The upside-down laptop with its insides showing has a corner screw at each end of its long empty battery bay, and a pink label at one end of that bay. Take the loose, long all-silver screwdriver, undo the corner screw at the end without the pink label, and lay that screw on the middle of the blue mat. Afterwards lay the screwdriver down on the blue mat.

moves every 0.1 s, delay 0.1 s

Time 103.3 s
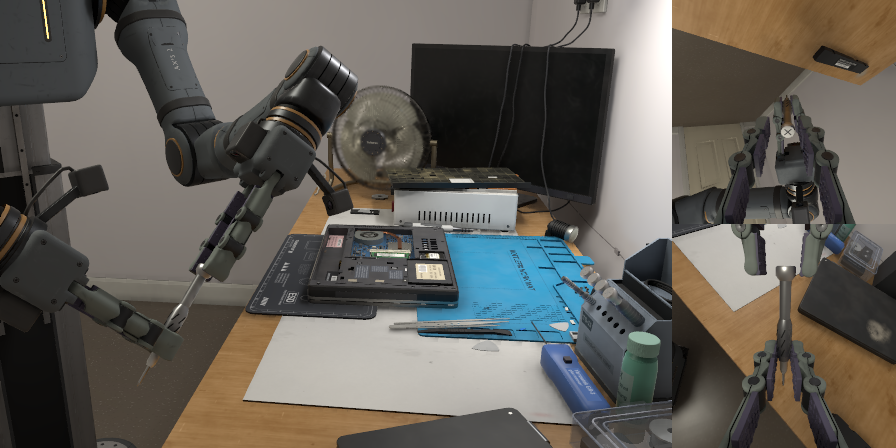C517 R455570377566568531561475425013e365547420 L469555395456569443549465420030e447548486

L512505541501518490500
L510512540501520488500
L511514538500520486500
L512515536499520485500
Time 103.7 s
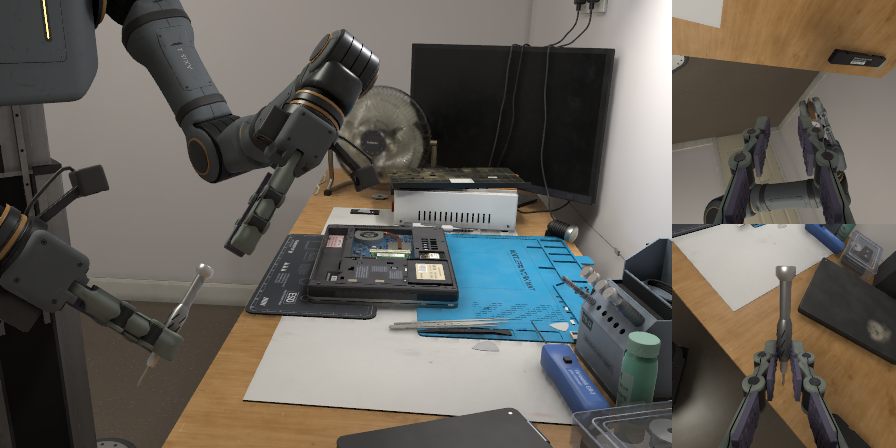C517 R455570377566569531561475425013e365547420 L473556409454575453528462412030e452548493

L513515533498519484500
L513515531497518484500
L514515530497518484500
L513516531498518484500
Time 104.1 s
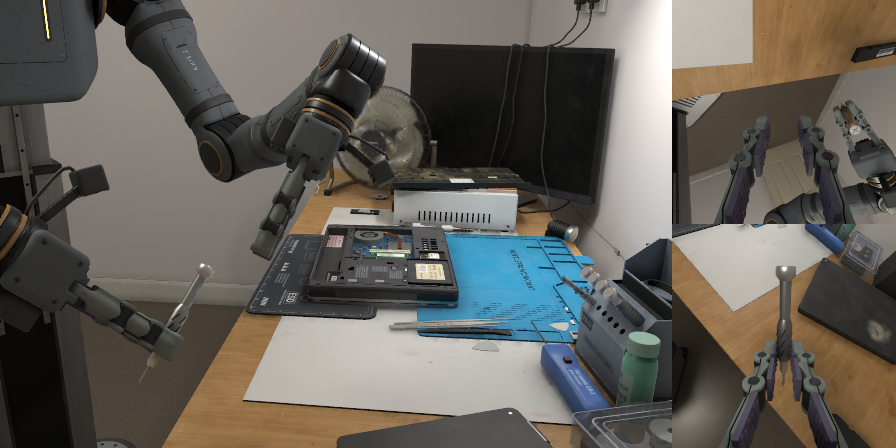C517 R455570377566569531561475425013e365547420 L478562420459582460501456410030e454549501

L513516532499518483500
L511516533499518483500
L510516534500519484500
L509516536501519484500
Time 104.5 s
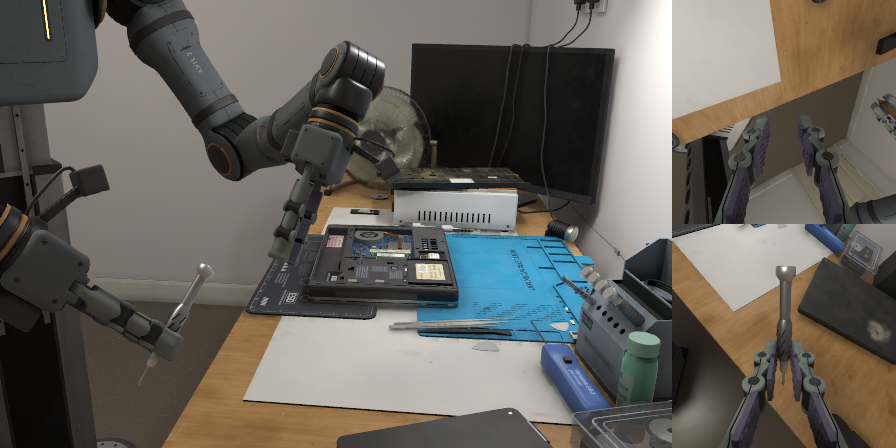C517 R455571377566569531561475425013e365547420 L483567430468588466473457414030e455550510

L508516538503519485500
L507516540504520486500
L505516543506520487500
L504516545507520488500
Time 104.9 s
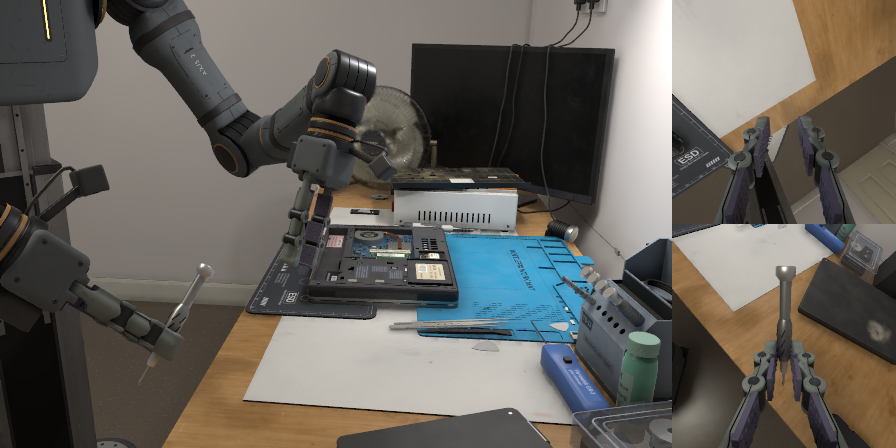C517 R455570377566569531561475425013e365547420 L486573443477594474448466422030e456550521

L503515548508520489500
L502515550509520490500
L501514551509521491500
L501515551509520491500
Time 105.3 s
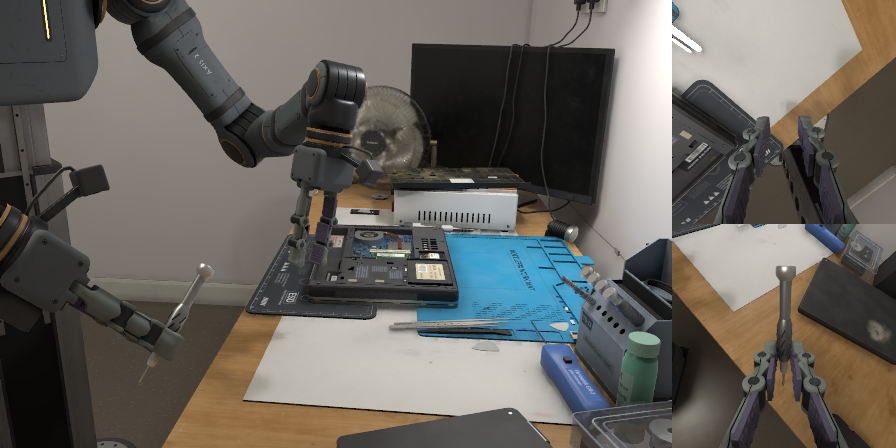C517 R455570377566569531561475425013e365547420 L487578457484598486430479432030e456549531

L503515548508520490500
L504516542506518490500
L504518534504516492500
L503520525502512493500
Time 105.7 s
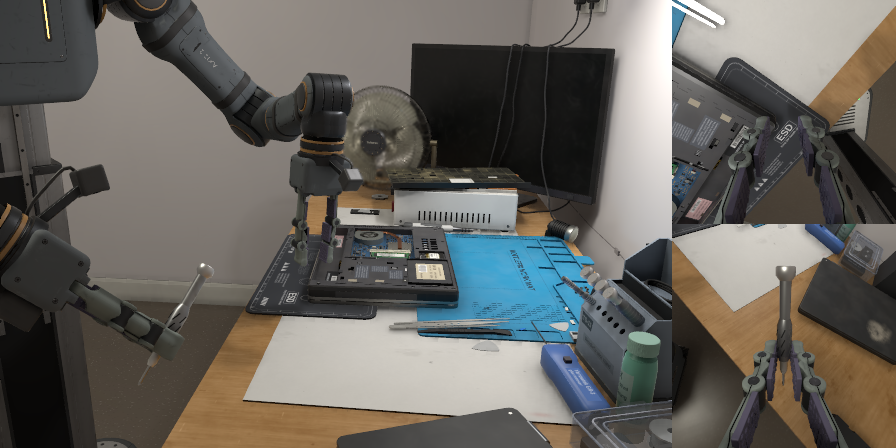C517 R455570377566569531561475425013e365547420 L488584473494600497414493449030e458541547

R499499500 L502520516501508496500
L501519508
L500515504
L499511501500500499500
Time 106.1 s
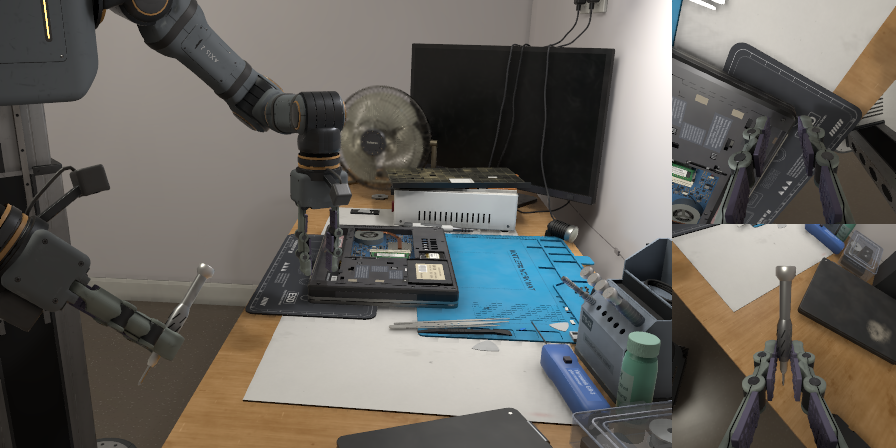C517 R455570377566569531561475425013e365547420 L489592480499600500409499459030e456538554

hold
hold
hold
hold
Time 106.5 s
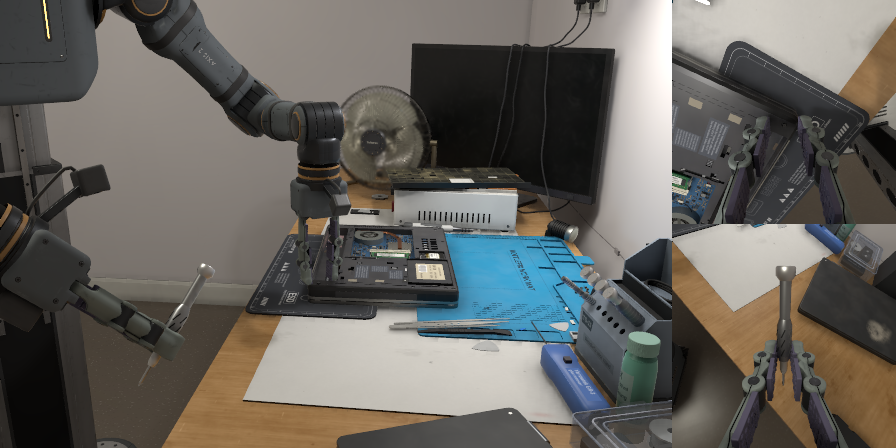C517 R456570377566569531561475425013e365547420 L489594480500600500409500459030e455540554

hold
hold
L498498500
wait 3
L499500500500500500483
L499502500
L499503501
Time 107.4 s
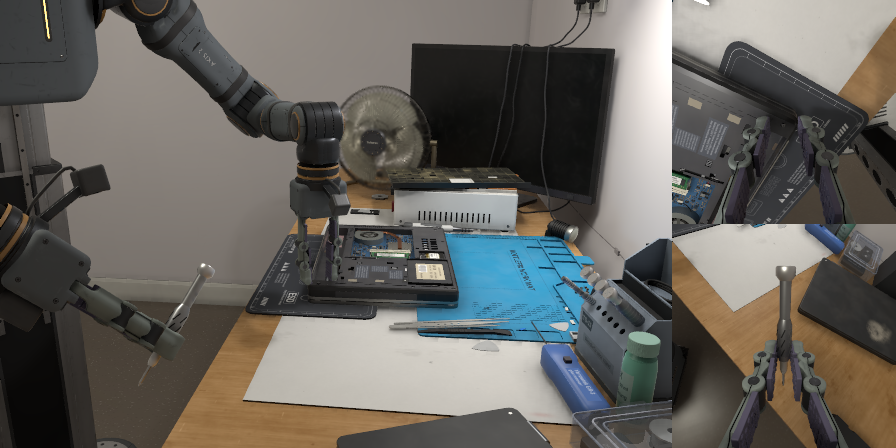C517 R456570377566569531561475425013e365547420 L489594480500600500409500459030e455540554

L499503501
L499502501
L499502500
L499502500
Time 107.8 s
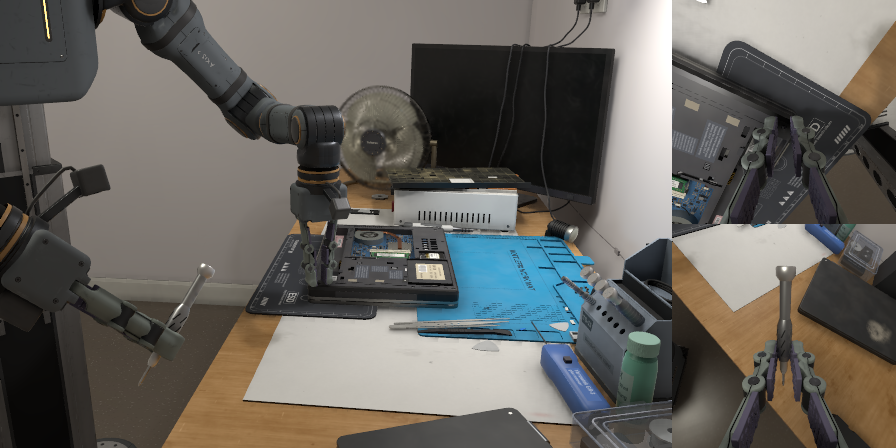C517 R456570377566569531561475425013e365547420 L489595480500600500409500459013e454541553

L499502500
hold
hold
hold
